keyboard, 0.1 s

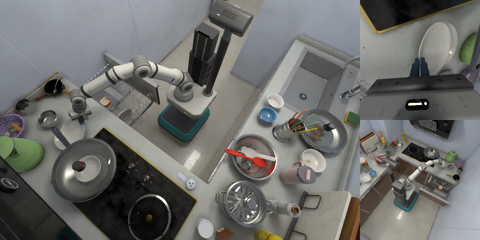R -592 974 403, -31 91 -28, -68 -42 -60, 4. Base. Camera 1857, 3 92 40, 100 -3 0

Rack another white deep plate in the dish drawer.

> d5 w5 x3
